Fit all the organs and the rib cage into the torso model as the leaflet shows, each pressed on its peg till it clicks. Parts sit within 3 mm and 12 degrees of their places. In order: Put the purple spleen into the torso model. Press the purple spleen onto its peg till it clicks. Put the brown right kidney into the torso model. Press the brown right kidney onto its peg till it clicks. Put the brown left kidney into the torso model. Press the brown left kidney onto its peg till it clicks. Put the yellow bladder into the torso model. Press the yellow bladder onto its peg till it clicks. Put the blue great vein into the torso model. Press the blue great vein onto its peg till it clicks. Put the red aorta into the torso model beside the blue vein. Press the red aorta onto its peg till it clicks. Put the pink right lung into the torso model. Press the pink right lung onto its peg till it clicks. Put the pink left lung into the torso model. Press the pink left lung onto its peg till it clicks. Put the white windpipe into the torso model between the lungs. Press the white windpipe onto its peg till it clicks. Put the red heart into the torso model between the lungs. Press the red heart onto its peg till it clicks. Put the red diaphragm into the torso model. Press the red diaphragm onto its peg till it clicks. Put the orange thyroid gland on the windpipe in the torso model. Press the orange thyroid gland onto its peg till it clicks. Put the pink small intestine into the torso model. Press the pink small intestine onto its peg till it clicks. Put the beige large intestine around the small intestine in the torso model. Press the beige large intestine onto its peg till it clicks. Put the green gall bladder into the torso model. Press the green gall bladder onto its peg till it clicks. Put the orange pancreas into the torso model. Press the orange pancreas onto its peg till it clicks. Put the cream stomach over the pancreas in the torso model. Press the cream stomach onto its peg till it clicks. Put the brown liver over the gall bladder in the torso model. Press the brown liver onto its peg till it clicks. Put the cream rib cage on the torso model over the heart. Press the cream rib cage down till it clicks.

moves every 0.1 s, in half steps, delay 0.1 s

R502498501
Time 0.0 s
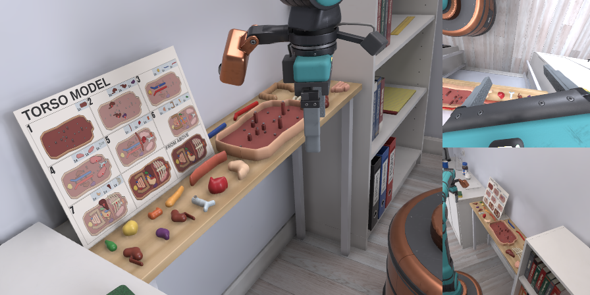C528 R526579397501600500473500404110

R490494503500496500500
R471488508500488500500
R433484514500474500500
R396486524500460500494
R367492529500450500500
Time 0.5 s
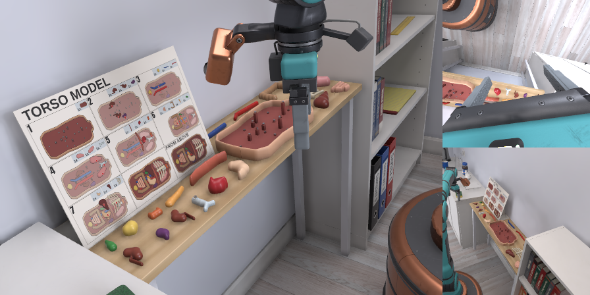C528 R516577399501600500486500401104

R352496532499444502479
R346498533499442502500
R345496535500442503478
R345498535500442503500
R346498533500440503488
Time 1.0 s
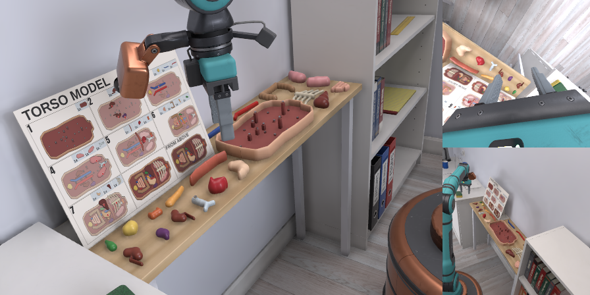C528 R486576405501600500525500403062

R354520532500444500500
R370552528500450500500
R398594525500462500500
R428624515500472503500
R454642510500482503500
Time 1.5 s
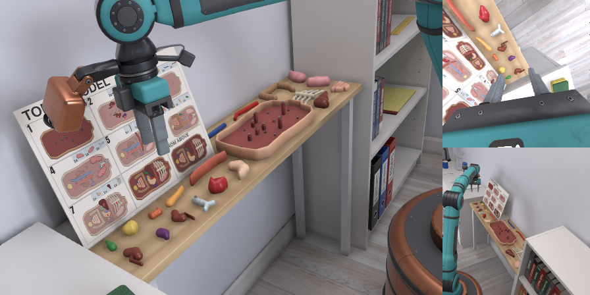C528 R455591412501600500561499421050

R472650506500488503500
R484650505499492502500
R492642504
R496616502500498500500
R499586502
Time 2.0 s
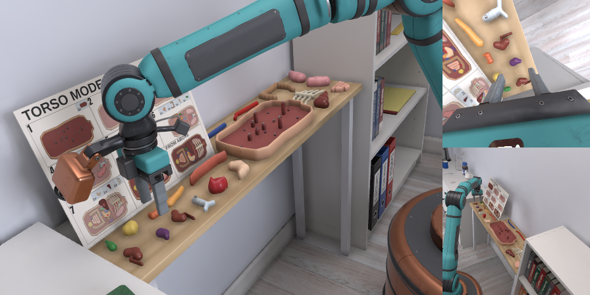C528 R451623413500600500566500425050

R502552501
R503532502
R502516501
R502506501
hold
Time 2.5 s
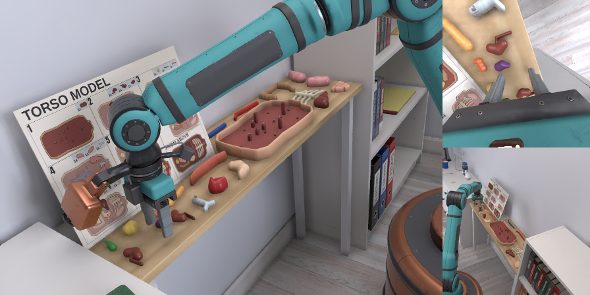C528 R451631413500600500566500425050

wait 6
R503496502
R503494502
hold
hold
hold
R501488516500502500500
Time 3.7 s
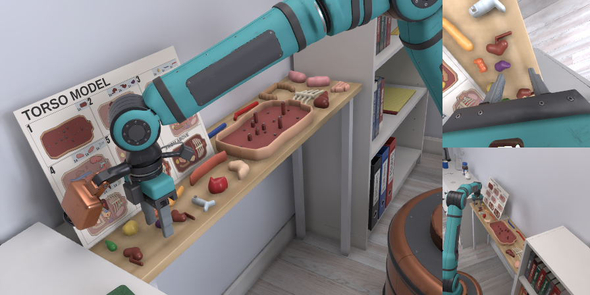C528 R451631413500600500566500425050

R498482529500504500500
R497486540499506502500
R495498539499508502492
R497508530
R498508516
